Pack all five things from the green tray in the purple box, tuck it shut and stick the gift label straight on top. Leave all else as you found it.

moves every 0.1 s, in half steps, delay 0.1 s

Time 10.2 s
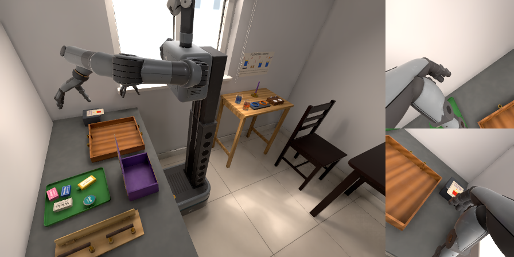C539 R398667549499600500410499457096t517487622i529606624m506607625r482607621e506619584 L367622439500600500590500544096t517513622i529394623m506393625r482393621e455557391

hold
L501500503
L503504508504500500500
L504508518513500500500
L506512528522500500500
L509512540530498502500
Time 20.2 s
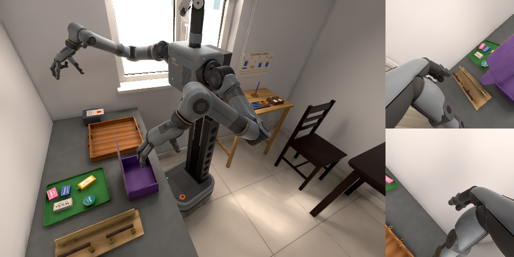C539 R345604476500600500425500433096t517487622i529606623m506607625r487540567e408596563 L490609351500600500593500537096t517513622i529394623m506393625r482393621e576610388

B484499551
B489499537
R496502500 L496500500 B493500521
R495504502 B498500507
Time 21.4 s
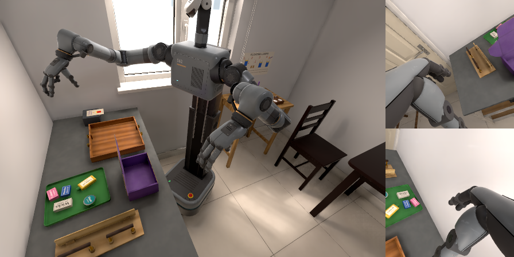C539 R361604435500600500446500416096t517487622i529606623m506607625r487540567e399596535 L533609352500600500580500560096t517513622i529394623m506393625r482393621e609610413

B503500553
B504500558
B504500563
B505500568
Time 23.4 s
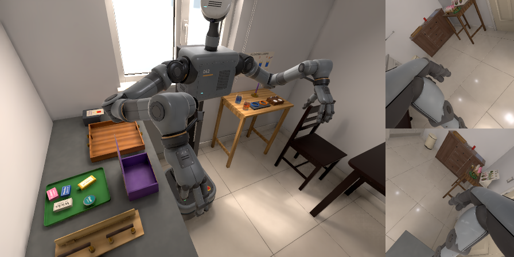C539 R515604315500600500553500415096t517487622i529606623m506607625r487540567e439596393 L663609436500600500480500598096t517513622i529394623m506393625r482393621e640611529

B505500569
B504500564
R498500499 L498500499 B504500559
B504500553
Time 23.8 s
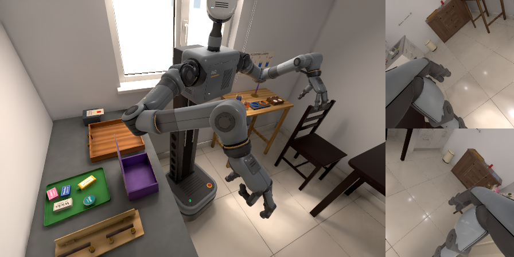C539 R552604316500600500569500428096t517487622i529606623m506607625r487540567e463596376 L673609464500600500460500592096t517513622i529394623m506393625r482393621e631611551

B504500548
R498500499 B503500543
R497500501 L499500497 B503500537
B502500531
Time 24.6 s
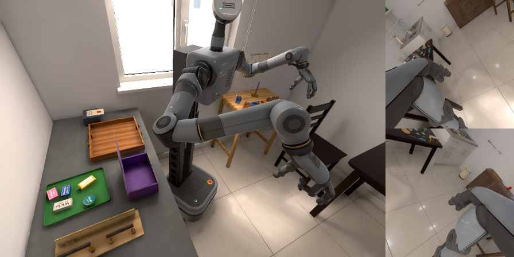C539 R589604324500600500583500444096t517487622i529606623m506607625r487540567e491596364 L676610494500600500442500582096t517513622i529394623m506393625r482393621e616610572

B499500498
B497500489
B495500478
R496500500500502500500 B492500468
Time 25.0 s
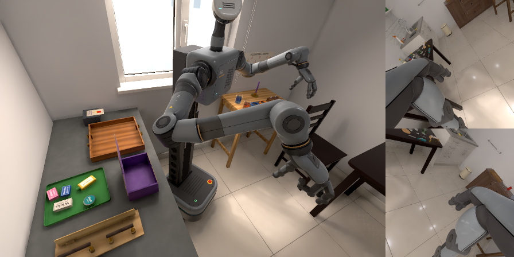C539 R586604323500600500582500443096t517487622i529606623m506607625r487540567e491596364 L676609493500600500443500582096t517513622i529394623m506393625r482393621e616610572

L496498498 B489500460
B487500453
R496498500 L496498498 B485501446
B483501439
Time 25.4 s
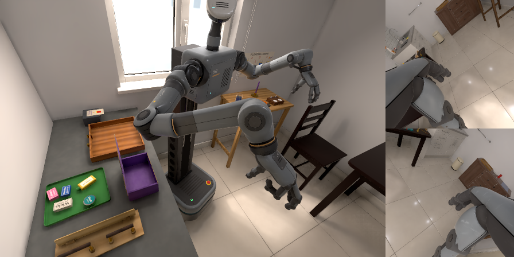C539 R562604320500600500574500433096t517487622i529606623m506607625r487540567e474596372 L671609477500600500453500588096t517513622i529394623m506393625r482393621e621610565

L500500500 B481501432
B480501427
B479502422
R497500501 B478502418
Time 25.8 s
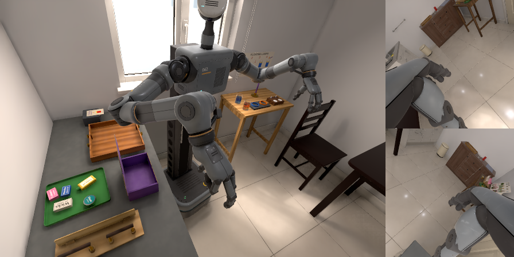C539 R521604322500600500559500419096t517487622i529606623m506607625r487540567e447596389 L660609454500600500472500596096t517513622i529394623m506393625r482393621e628610550

B477502417
R499498502 B477502417
B476502416
R501498503 L500500500 B476502417
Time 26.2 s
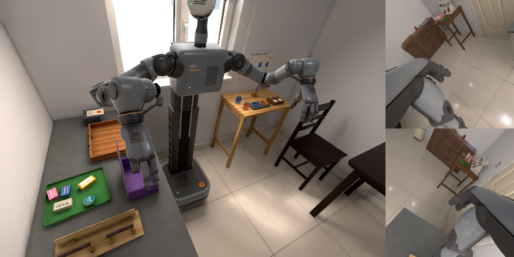C539 R472604335500600500537500407096t517487622i529606623m506607625r487540567e417596417 L639609428500600500496500600096t517513622i529394623m506393625r482393621e633610530

B477502420
B478502421
L502500501 B479502425
B481502431
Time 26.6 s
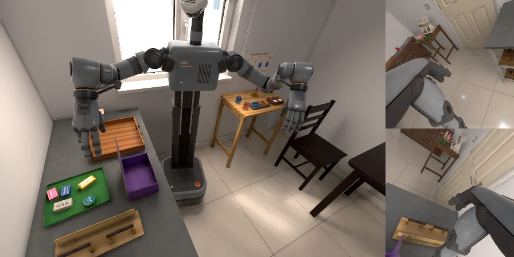C539 R430604359500600500514500401096t517487622i529606623m506607625r487540567e396596453 L614609410500600500520500598096t517513622i529394623m506393625r482393621e632610510

B482502437
R503498499 B484502445
L504502500 B486502452
R503500499 B488501460
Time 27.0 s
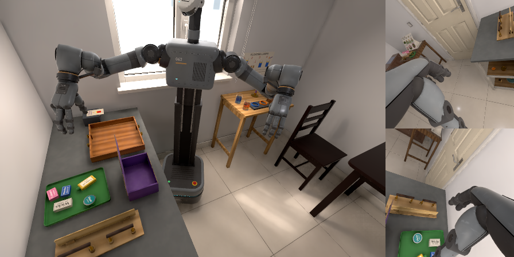C539 R401604384500600500495500400096t517487622i529606623m506607625r487540567e385596484 L592609400500600500538500592096t517513622i529394623m506393625r482393621e628610493

R504502497 B490501468
L503500499 B493501476
B496501484
R502500496 L503500499 B498501493
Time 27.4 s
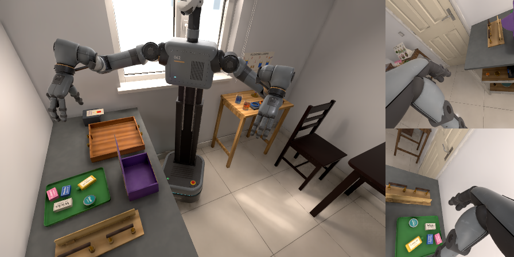C539 R390604398500600500486500401096t517487622i529606623m506607625r487540567e382596501 L581609397500600500546500589096t517513622i529394623m506393625r482393621e624610486

hold
hold
R503500499
L499500502
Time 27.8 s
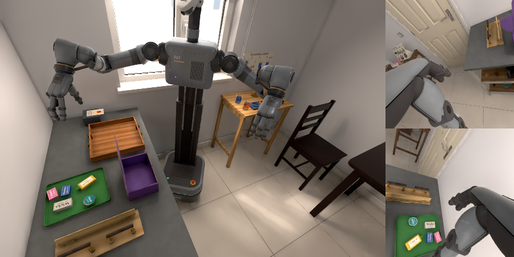C539 R389604398500600500486500401096t517487622i529606623m506607625r487540567e382596503 L581609396500600500547500588096t517513622i529394623m506393625r482393621e624610485

L499500502
hold
hold
B500500500
R500504500 L500504500
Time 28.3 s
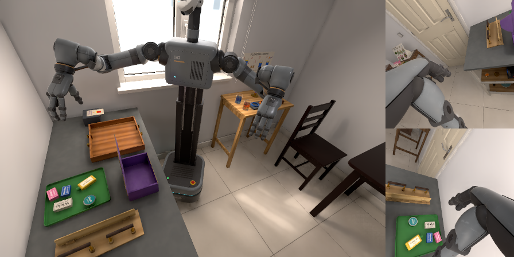C539 R389604398500600500486500401096t517487622i529606623m506607625r487540567e382596503 L581609396500600500547500588096t517513622i529394623m506393625r482393621e624610485

R500512500e500512500 L500512500e500512500
R500522500e500524500 L500522500e501524498
R500532500e500534500 L500530500e501534498
R500538500e500540500 L500538500e500540500
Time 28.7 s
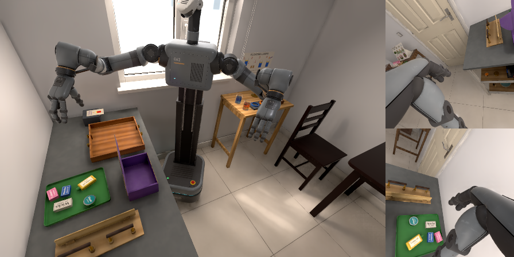C539 R389608398500600500486500401096t517487622i529606623m506607625r487540567e382599503 L581613396500600500547500588096t517513622i529394623m506393625r482393621e624613485

R500548500e501544503 L500548500e499544502
R500552500e501546503 L500552500e499546506
R500546500e501544503 L500546500e498542504
R500536500e500538500 L500538500e500538500
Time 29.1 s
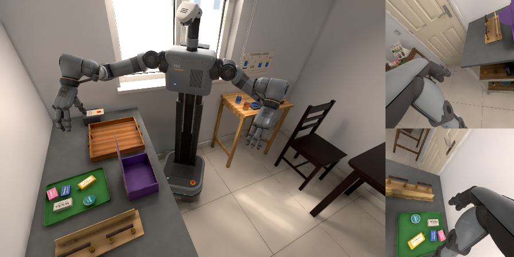C539 R389619398500600500486500401096t517487622i529606623m506607625r487540567e382608503 L581624396500600500547500588096t517513622i529394623m506393625r482393621e624622486

R500536500e500538500 L500538500e500538500
R500538500e500538500 L500536500e500538500
R500536500e500536500 L500536500e500536500
R499536502e500536500 L502534501e502536501
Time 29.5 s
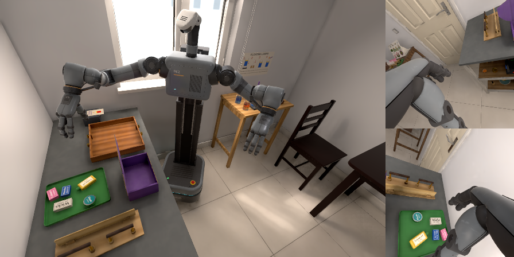C539 R389627398500600500486500401096t517487622i529606623m506607625r487540567e382617503 L581632396500600500547500588096t517513622i529394623m506393625r482393621e624631486

R499538502e499538502 L501540503e502540501
R502542501e500542500 L499542502e500542500
R503540499e501542498 L500542500e500542500
R500540500e500540500 L501540498e500540500
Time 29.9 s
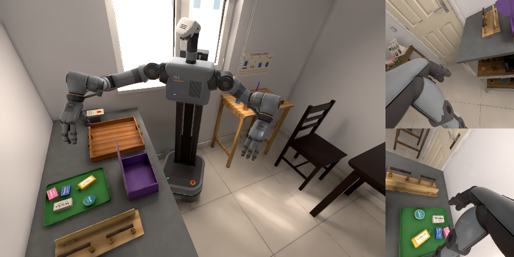C539 R389637398500600500486500401096t517487622i529606623m506607625r487540567e382628503 L581642396500600500547500588096t517513622i529394623m506393625r482393621e624642486

R500538500e500538500 L500538500e501540498
R500540500e500542500 L499538502e501542498
R500544500e500544500 L500542500e500544500
R500542500e500542500 L500542500e500542500
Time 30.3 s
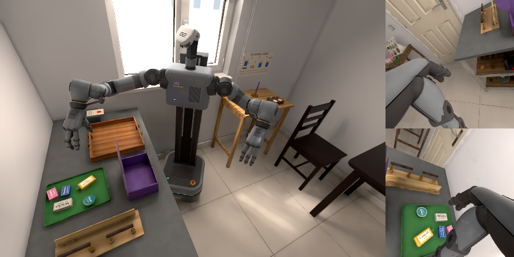C539 R389644398500600500486500401096t517487622i529606623m506607625r487540567e382634503 L581649396500600500547500588096t517513622i529394623m506393625r482393621e624648486

R500542500e500542500 L500542500e500542500
R500540500e500542500 L500540500e500540500
R499540502e500542500 L500540500e500540500
R499540502e500540500 L500540500e500540500
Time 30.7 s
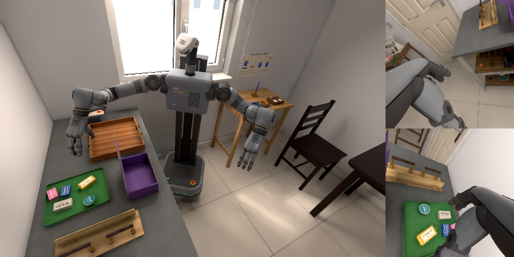C539 R389654398500600500486500401096t517487622i529606623m506607625r487540567e382644503 L581659396500600500547500588096t517513622i529394623m506393625r482393621e624658486

R500538500e500540500 L500538500e500540500
R500532500e499536497 L500532500e501536498
R500522500e499530497 L500522500e501530494
R500512500e499516497 L500512500e500518496
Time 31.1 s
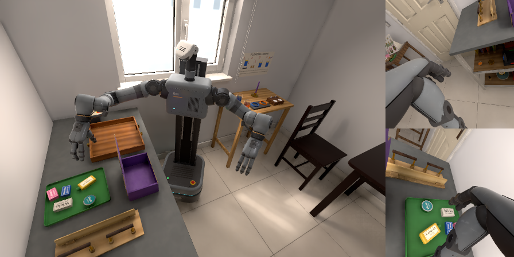C539 R389661398500600500486500401096t517487622i529606623m506607625r487540567e382652503 L581666396500600500547500588096t517513622i529394623m506393625r482393621e624666486

hold
hold
hold
hold
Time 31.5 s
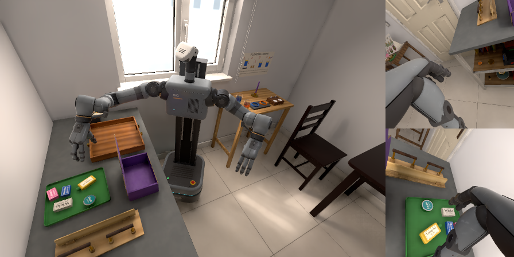C539 R389662398500600500486500401096t517487622i529606623m506607625r487540567e382654503 L581667396500600500547500588096t517513622i529394623m506393625r482393621e624668485

R485516486499492502500t500502501i500498501m500498500 L500502500
R468534470497484505500t500507502i499493501m500492500
R453550456497476510500t500511502i499489501m500488500
R442558446496470512500t500511501i499488500m500488500
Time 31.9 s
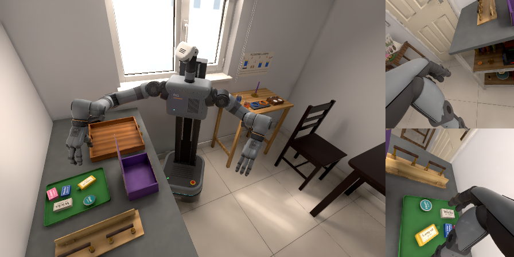C539 R385667394497600499494499400093t517491623i528600625m506602625r487540567e382655502 L581667396500600500547500588096t517513622i529394623m506393625r482393621e624668485

R439562444497470514500t500512500i499490500m500489500
R439566444495470518500t500508501i500497501m500496500r500500499
R443572449495470520500t500499500i500498500m500499500
R446576452496472521500t500501500i500498500m500498500
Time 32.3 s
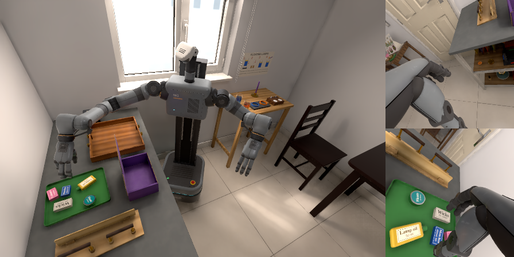C539 R371681382487599496517498401070t517504624i528591625m506591625r487540567e385657493 L581667396500600500547500588096t517513622i529394623m506393625r482393621e624668485

R454578459497472519500t500513500i500494500m500493500r500500499
R464576466496474516500t500499499i500500499m500498500r500500501
R476562477495480513500t500499500i500500499m500499500r500500501
R486544484497486510500t500495499i500502500m500502500
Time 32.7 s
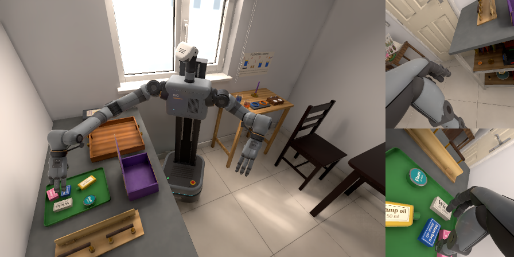C539 R361698372475596489538500407065t517506624i527588624m506587625r487540567e391660482 L581667396500600500547500588096t517513622i529394623m506393625r482393621e624668485

R494522495
hold
hold
hold
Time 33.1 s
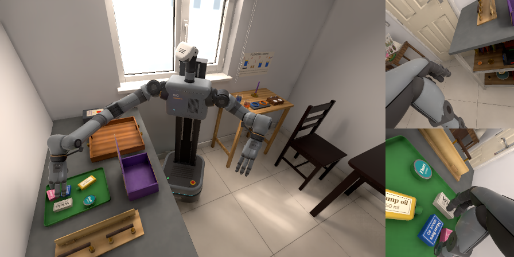C539 R360701372473596488540500408067t517505623i527588625m506588625r487540567e392660481 L581667396500600500547500588096t517513622i529394623m506393625r482393621e624668485

R501512507499502502500m500501500
R503524513499504502500
R501528512500504500500
R501528507
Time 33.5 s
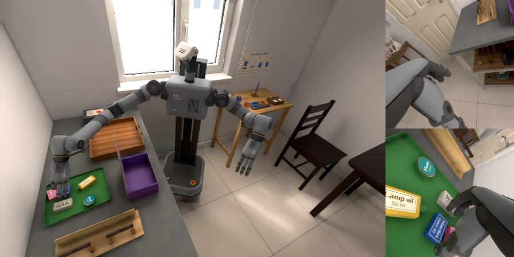C539 R361704373472595488538500408067t517505623i527588625m506589625r487540567e392662483 L581667396500600500547500588096t517513622i529394623m506393625r482393621e624668485

R500528504500502500500
R500524500
R500514500
hold
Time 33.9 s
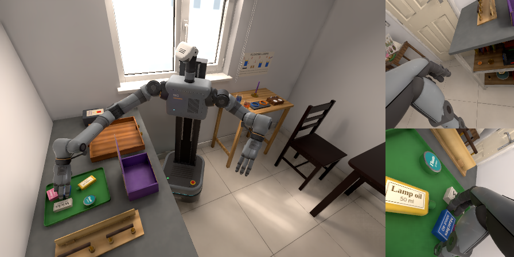C539 R360710374472595489537500407067t517505623i527588625m506589625r487540567e392664484 L581667396500600500547500588096t517513622i529394623m506393625r482393621e624668485

hold
Rt500507500i500495500m500494500
Rt500512500i499490500m500489500
Rt500512500i499489500m500488500
Rt500502500i500500499m500499500
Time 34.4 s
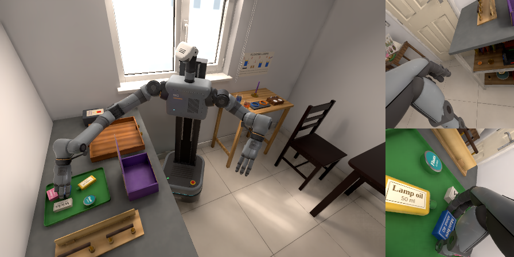C539 R360710374472595489537500407052t517513623i527582625m506581625r487540567e392665484 L581667396500600500547500588096t517513622i529394623m506393625r482393621e624668485

Rt500505500i500500499m500500499r500500498
Rt501509499i500498500m500498499r500500497
R500492500
R500476500t500508499i500494500m500494499r500500497
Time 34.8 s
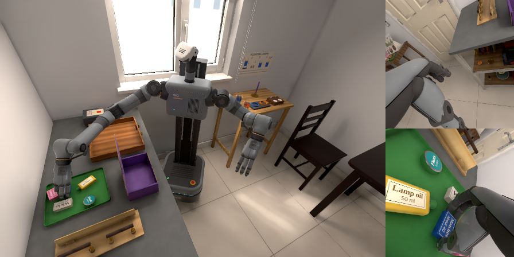C539 R360710374472595489537500407050t517515623i527582625m506582624r487540565e392665484 L581667396500600500547500588096t517513622i529394623m506393625r482393621e624668485

R502460501r500500497
R502452501t500508499r500500497
R500454500r500500497
R500464500
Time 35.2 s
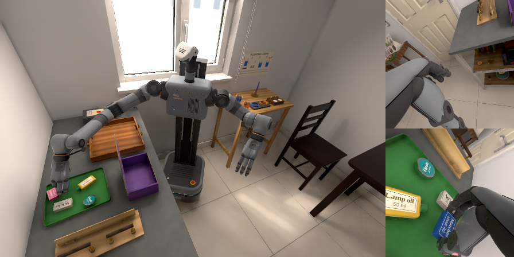C539 R361701374472595489537500407049t517515623i527581625m506581624r487540561e391662485 L581667396500600500547500588096t517513622i529394623m506393625r482393621e624668485

R500478500r500501497
hold
hold
Rr500501499
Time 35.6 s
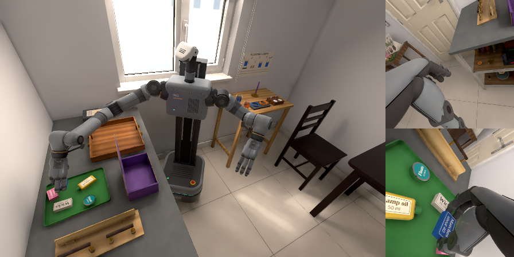C539 R361697374472595489537500407049t517515623i527581625m506581624r487541558e390660485 L581667396500600500547500588096t517513622i529394623m506393625r482393621e624668485

hold
R505488503
R514468507501500498500r500501499
R526444515501498498500
R537424519503498499500
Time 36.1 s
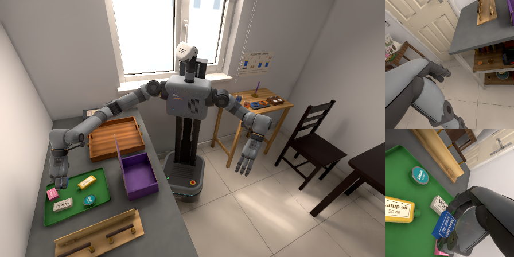C539 R363693375473596489537500407049t517515623i527581625m506581624r486542557e389660486 L581667396500600500547500588096t517513622i529394623m506393625r482393621e624668485

R545412523504498497500
R549412523
R553414524503498499500
R555416524503498499500e487470512
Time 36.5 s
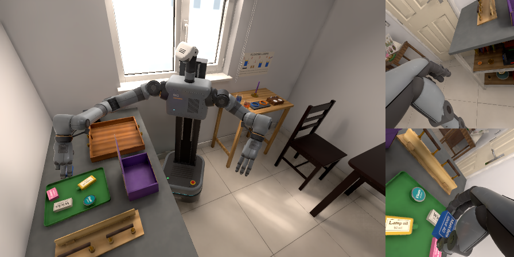C539 R373674380474596490539501408049t517515623i527581625m506581624r486543556e386655490 L581667396500600500547500588096t517513622i529394623m506393625r482393621e624668485

R560418524
R564420524499500497500
R567424523
R569430524
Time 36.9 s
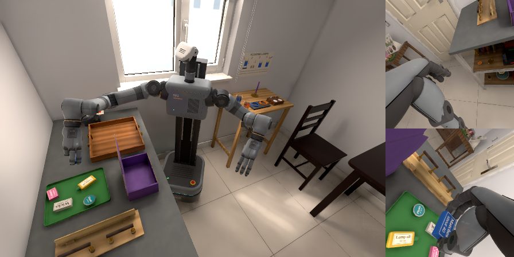C539 R386657385474596490539501408049t517515623i527581625m506581624r486543556e384650492 L581667396500600500547500588096t517513622i529394623m506393625r482393621e624668485

R571432523
R577436521498500499500
R583442522496500498500
R586448521496502498500
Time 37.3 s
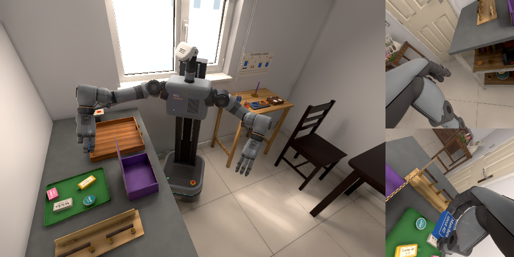C539 R402642390474596488539499408049t517515623i527581625m506581624r486543556e384645490 L581667396500600500547500588096t517513622i529394623m506393625r482393621e624668485

R590456521497502501500
R596466519497500501500
R599482517
R600500515498500499500t502509500m500495500
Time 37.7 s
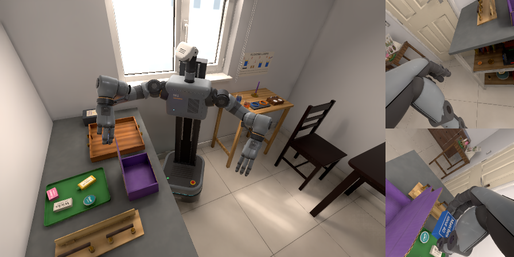C539 R422634395474596486538497408049t517515623i527581625m506581624r486543556e385642485 L581667396500600500547500588096t517513622i529394623m506393625r482393621e624668485

R594524510497500501500
R583548504
R568570499
R550588494500498500500
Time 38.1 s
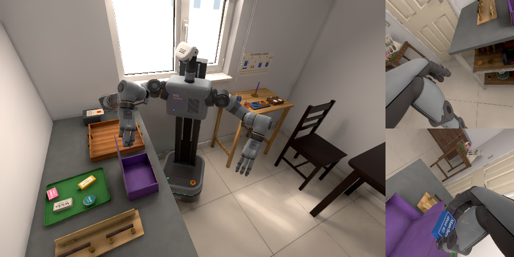C539 R442641397473595485538496408049t518515624i527581625m506580625r486543556e389644478 L581667396500600500547500588096t517513622i529394623m506393625r482393621e624668485

R533596492
R521600490500496500500
R513602488503496499500
R506600488503496499500t500509499m500496499
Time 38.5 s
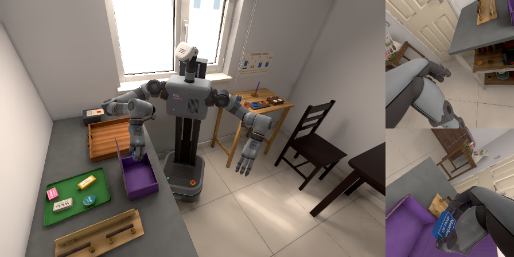C539 R449662394473595485540497408049t518515624i527581625m506580625r486543556e391653479 L581667396500600500547500588096t517513622i529394623m506393625r482393621e624668485

R503598486502496501500
R502592487502496501500
R498576490503496499500
R498556495
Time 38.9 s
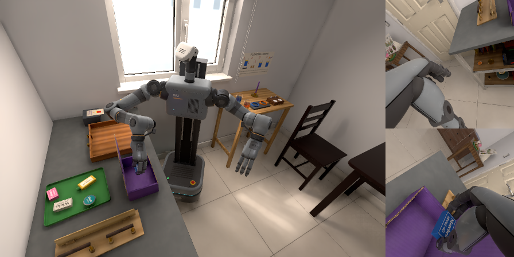C539 R450683391473595487542499409049t517515624i527581625m506580625r486543556e392661482 L581667396500600500547500588096t517513622i529394623m506393625r482393621e624668485

R499532497
R501514498e497498501
Re496492498
hold
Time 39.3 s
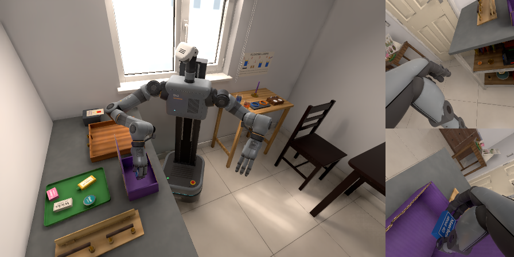C539 R449689391474596487543499410049t517515624i527581625m506580625r486543556e392664484 L581667396500600500547500588096t517513622i529394623m506393625r482393621e624668485

hold
hold
R501516507502500501500
R502538510
R503554508
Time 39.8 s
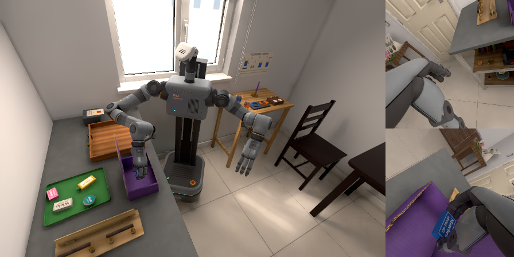C539 R449691391473596488543500410049t517515624i527581625m506580625r486543556e392664485 L581667396500600500547500588096t517513622i529394623m506393625r482393621e624668485

R502562505
R501558503
R499550502
R499538502
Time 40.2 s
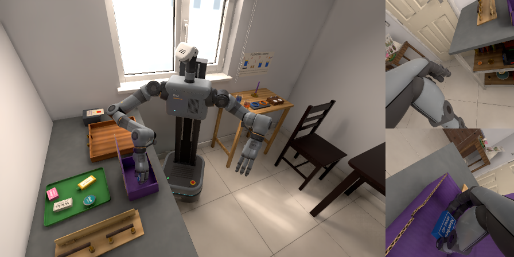C539 R450702392473596488543500410049t517515624i527581625m506580625r486543556e393668487 L581667396500600500547500588096t517513622i529394623m506393625r482393621e624668485

R500528500
R500522500t499509499
R499520502t499507499i500497500m500497500
Rt500502500i500499500m500499500
